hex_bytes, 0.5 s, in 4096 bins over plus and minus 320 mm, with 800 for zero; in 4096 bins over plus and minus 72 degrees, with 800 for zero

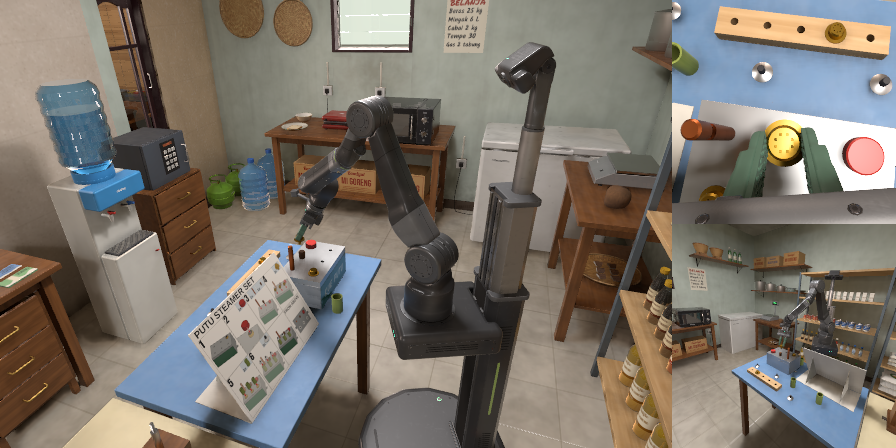R -163 772 1381, -47 88 6, 13 0 99, 27. Base. Camera 998, -2 47 88, 100 4 0

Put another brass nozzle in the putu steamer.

5C57C18147DF809853FEF800800800
